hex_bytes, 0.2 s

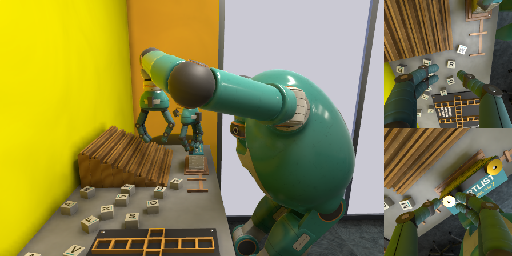R -7 312 967, 1 100 0, 60 -1 80, 28, tips 0 -23 145, 12 22 147, -12 22 147. L -114 233 810, 1 100 0, 99 -1 -16, 35, tips 0 26 146, 12 -26 147, -12 -26 147. Base. Camera 414, 0 24 97, 100 1 0

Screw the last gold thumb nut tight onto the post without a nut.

8038007FB7FA8052ECC5F800800800800800800800800800800800800800800800B91800800800800800800800800800800800800
